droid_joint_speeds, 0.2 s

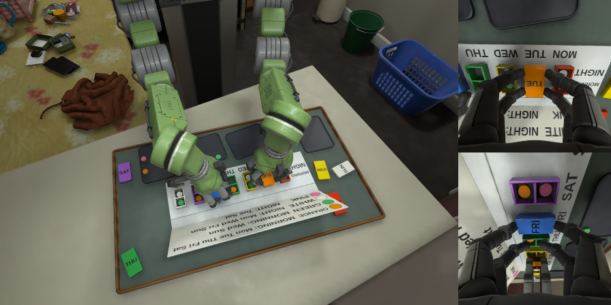R joints -5 8 56 43 151 132 -39, 570 -71 43, -1 32 -95, -100 -2 0, 55, tips 18 -34 146, 18 38 146, -18 17 143, -18 -17 143. L joints -15 16 39 57 120 148 46, 565 65 39, -1 0 -100, -1 100 0, 30, tips 18 23 147, 18 -23 146, -18 -23 146, -18 23 146. Torso joints 650. Base. Camera 810 -107 666, -48 12 -87, 23 97 0

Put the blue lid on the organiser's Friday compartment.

[0.00, 0.00, 0.00, 0.00, 0.00, 0.00, 0.00, 0.68, 0.000, 0.000, 0.000, 0.000, 0.000, 0.000, 0.000, 0.000, 0.000, 0.000, 0.000, 0.000, 0.00, 0.00, 0.00, 0.00, 0.00, 0.00, 0.00, 0.76, 0.000, 0.047, 0.013, 0.000, -0.060, 0.015, 0.000, -0.061, 0.015, 0.000, 0.065, 0.018, 0.000, 0.000, 0.000, 0.00]
